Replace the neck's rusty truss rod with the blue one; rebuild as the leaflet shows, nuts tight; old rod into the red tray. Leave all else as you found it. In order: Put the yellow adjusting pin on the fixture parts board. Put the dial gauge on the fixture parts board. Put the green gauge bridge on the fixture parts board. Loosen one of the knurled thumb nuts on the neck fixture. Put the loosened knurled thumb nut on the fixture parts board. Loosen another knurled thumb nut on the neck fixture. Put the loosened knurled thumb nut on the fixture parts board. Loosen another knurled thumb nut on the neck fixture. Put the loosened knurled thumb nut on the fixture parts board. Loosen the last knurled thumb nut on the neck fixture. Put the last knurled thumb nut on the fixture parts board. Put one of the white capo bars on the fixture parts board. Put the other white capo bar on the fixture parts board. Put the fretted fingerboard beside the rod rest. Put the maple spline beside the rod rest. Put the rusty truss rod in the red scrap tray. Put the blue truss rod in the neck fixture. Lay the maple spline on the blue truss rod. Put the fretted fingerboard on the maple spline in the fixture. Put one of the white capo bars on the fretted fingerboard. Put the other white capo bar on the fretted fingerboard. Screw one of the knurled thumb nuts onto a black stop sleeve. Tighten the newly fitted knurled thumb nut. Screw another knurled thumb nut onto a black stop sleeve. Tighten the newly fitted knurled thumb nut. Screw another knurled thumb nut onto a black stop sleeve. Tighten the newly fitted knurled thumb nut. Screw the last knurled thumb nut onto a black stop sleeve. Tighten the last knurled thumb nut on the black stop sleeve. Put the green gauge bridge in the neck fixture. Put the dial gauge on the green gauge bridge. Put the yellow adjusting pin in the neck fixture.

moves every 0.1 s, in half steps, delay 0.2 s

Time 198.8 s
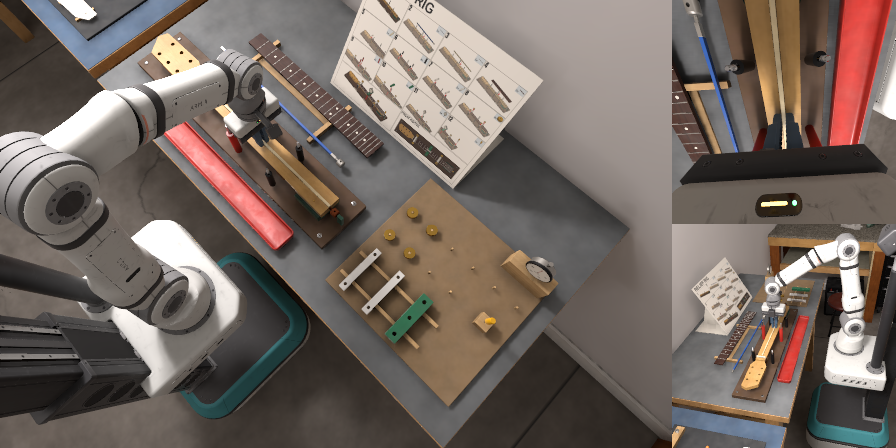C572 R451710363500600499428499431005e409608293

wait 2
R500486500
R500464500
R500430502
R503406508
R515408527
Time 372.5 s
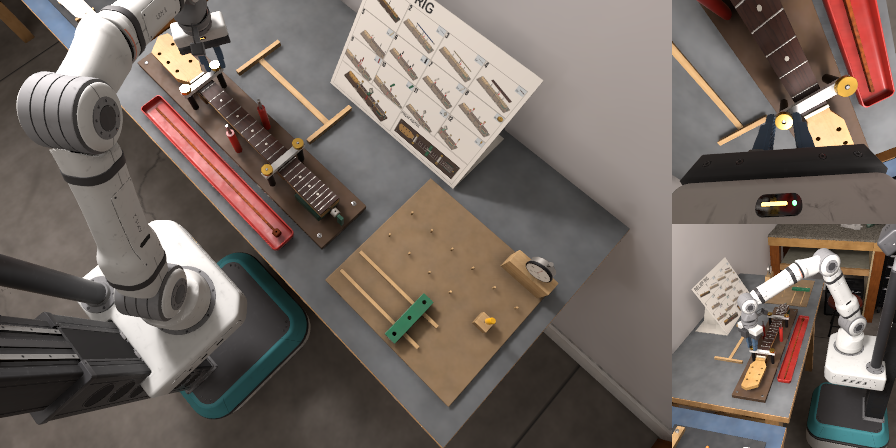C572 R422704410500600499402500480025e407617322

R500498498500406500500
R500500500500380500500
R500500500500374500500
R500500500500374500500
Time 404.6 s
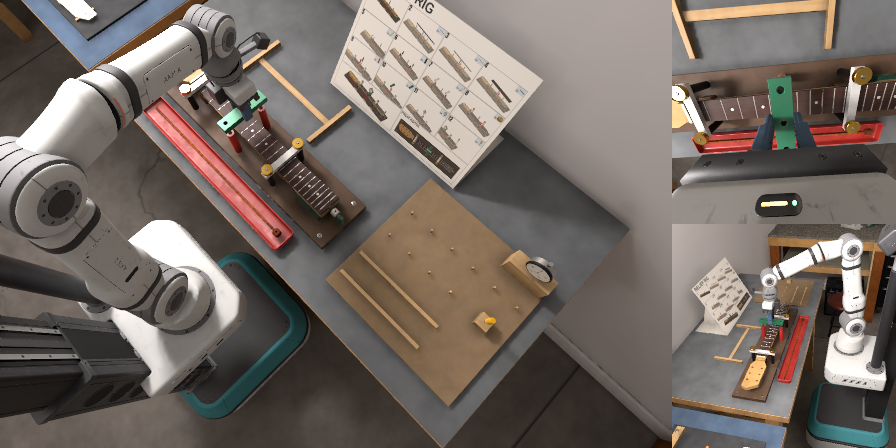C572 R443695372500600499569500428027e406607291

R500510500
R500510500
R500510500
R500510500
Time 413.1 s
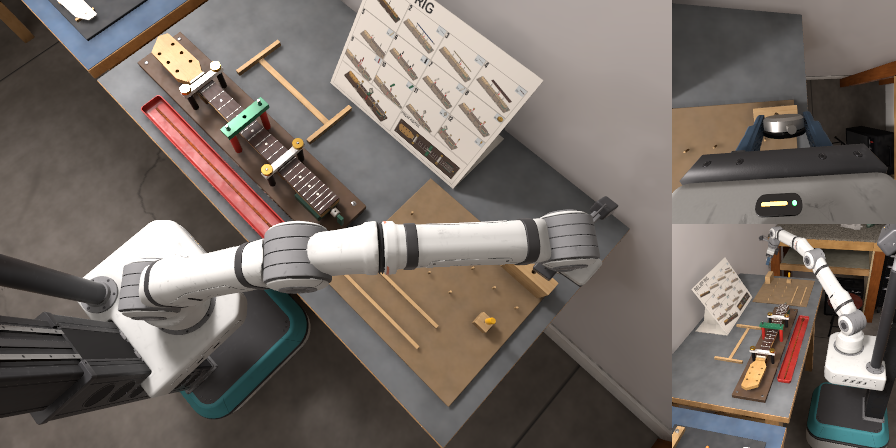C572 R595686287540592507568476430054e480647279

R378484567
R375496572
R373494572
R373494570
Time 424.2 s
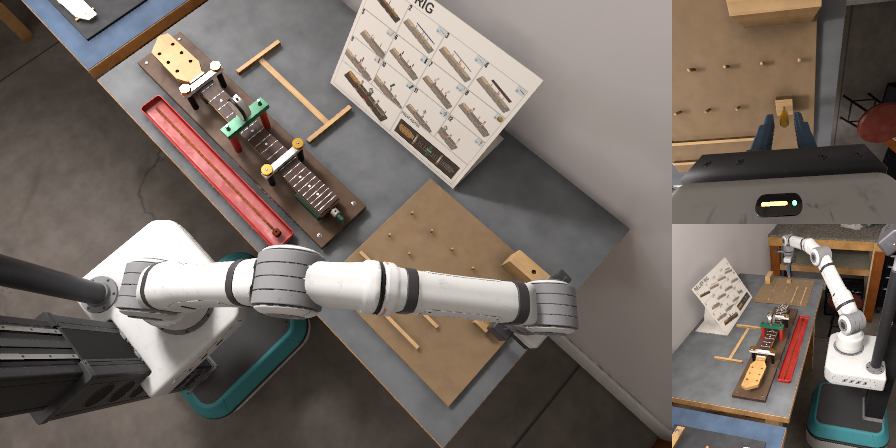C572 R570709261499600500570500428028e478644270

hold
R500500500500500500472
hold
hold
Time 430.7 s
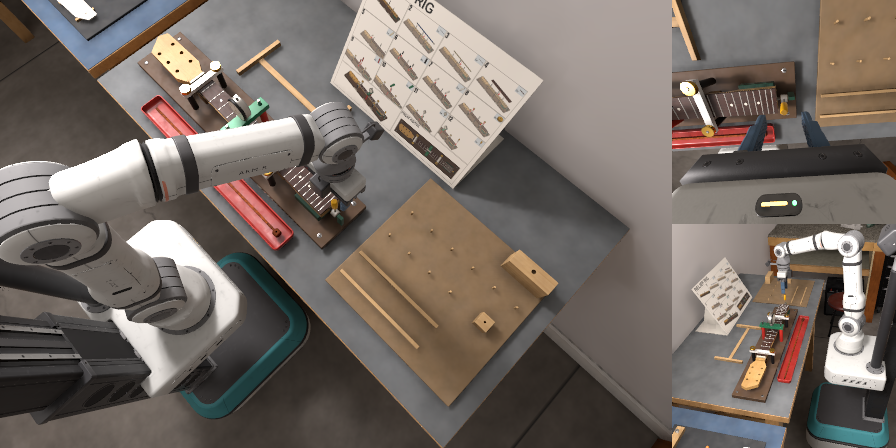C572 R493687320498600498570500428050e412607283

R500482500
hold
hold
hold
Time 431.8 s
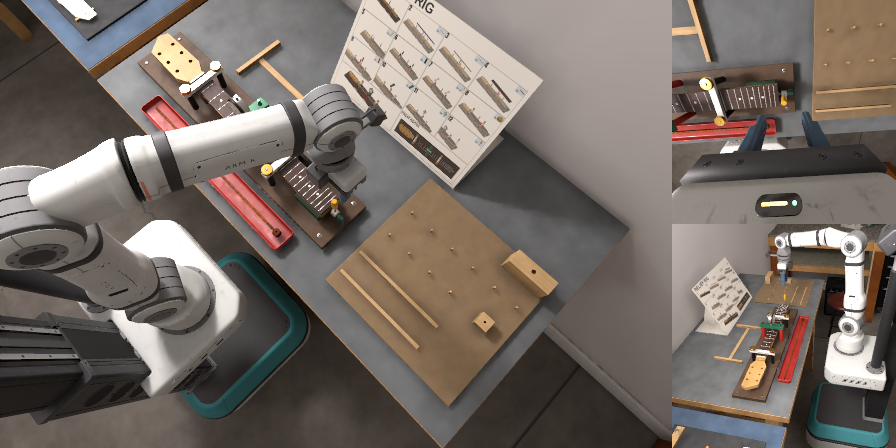C572 R493677320499600500570500428050e409607282

done
